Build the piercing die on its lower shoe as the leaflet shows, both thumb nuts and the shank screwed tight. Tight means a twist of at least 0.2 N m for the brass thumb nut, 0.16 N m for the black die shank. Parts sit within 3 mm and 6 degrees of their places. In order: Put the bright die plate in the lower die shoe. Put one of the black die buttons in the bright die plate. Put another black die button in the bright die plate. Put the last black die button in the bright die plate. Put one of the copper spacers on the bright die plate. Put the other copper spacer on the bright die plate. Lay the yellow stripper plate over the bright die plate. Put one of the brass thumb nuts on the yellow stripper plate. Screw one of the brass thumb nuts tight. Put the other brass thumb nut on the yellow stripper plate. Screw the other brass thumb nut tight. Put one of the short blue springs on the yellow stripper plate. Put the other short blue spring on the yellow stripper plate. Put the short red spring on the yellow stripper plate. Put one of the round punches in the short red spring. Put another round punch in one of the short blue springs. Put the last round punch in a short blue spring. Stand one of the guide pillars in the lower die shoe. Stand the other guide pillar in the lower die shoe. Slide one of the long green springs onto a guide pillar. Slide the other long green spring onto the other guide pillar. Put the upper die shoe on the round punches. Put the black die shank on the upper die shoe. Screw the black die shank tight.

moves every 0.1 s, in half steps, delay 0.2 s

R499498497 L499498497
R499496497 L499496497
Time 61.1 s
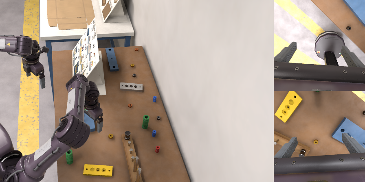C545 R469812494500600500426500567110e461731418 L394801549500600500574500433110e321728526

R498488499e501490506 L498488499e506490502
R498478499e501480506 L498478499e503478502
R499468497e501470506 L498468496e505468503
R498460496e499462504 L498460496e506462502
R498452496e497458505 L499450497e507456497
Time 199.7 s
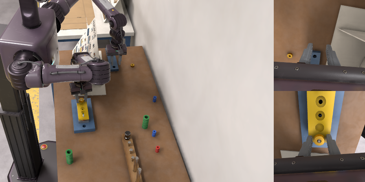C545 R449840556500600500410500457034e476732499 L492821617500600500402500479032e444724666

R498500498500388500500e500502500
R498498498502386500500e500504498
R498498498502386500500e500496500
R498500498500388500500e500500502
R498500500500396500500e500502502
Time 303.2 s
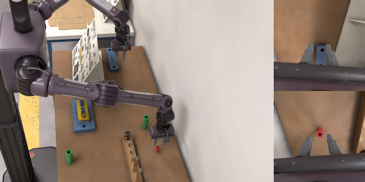C545 R553842491500600500402500478036e484741476 L499822628500600500402500480029e433721649

hold
hold
R492498498
R490498500
hold
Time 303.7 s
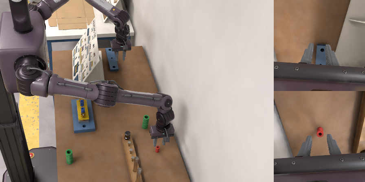C545 R553842492500600500402500478036e484741475 L499821628500600500402500480029e433721649

hold
hold
R494508497
R495520495
R494532497
R494536499
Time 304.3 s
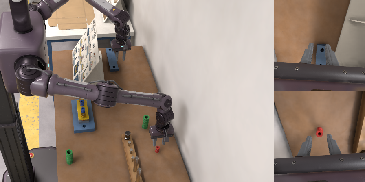C545 R553843492500600500402500479036e484742475 L499821628500600500402500480029e433721649

R494530499
R492518498
R492506498
hold
hold
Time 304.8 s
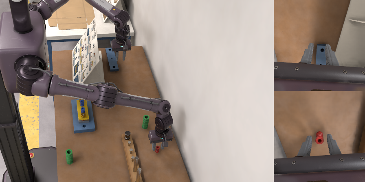C545 R553851491500600500402500478036e483749480 L499821628500600500402500480029e433721649

hold
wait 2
R491498496
hold
R493496497
hold
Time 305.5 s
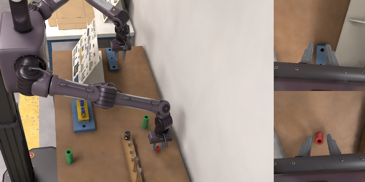C545 R553851491500600500402500478036e483749480 L499821628500600500402500480029e433721649

hold
R492498498500500500464
hold
hold
hold
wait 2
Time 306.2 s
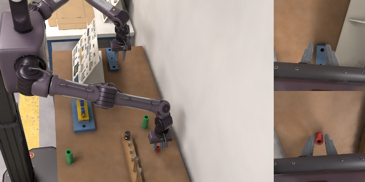C545 R553851491500600500402500478019e483749480 L499821628500600500402500480029e433721649

R492494498
R492486498
R488474500
R464464515
R438454537e499460433
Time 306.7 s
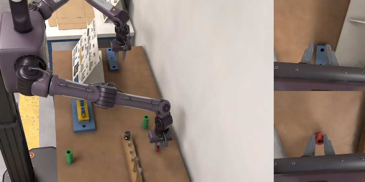C545 R552849491500600500402500478018e484746477 L499821628500600500402500480029e433721649

R418450553
R406456563
R400464566e495472473
R398468566e495476483 Le507502495
R396470563e498486489
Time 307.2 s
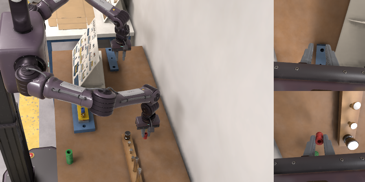C545 R534838504501600500402501479018e482737461 L498821628500600500402500480029e433721649

R394472561e500490498
R393474557
R391474556
R390478552
R390476550e509490528
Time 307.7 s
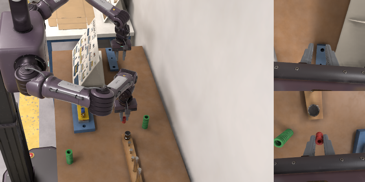C545 R505830521501600500402501479018e481732457 L499821628500600500402500480029e433720649

R388478550e512470545
R387482547e512470553
R387484545e511480559
R388486541e508478575
R389498537500502500500e507492579
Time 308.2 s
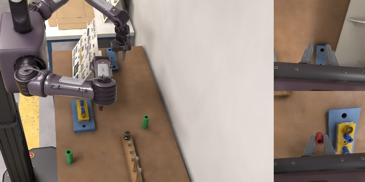C545 R471824536501600500402501478018e484727470 L498822628500600500402500480029e433721649

R400512531e504516574
R440530517e504526544
R481542502
R498536498
R501520496
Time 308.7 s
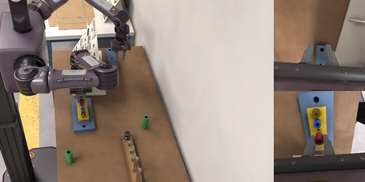C545 R451828543501600500402501479018e485728485 L498821629500600500402500480029e433721649

R500508498
hold
hold
hold
R499498496
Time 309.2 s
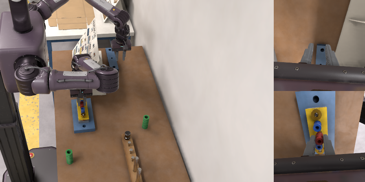C545 R451832543501600500402500479018e485732486 L498821628500600500402500480029e434721649

hold
hold
hold
R500498500
R502500500
R502500498
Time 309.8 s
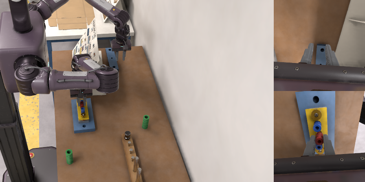C545 R451832543501600500402500479018e485732486 L499821628500600500402500480029e434721649

hold
hold
hold
R498502498
R498506498
